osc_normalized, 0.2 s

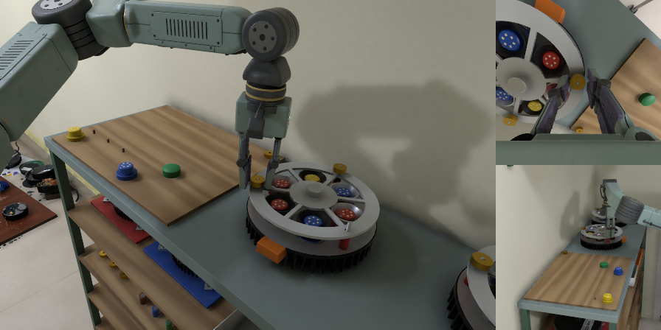R 642 -152 100, 0 0 -100, -48 88 0, 31. Base. Camera 208 -468 433, 68 53 -50, 64 -76 7

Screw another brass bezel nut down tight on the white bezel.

[-0.002, 0.002, 0.001, 0.004, 0.000, 0.655, 0.49, 0.000, 0.000, 0.000]
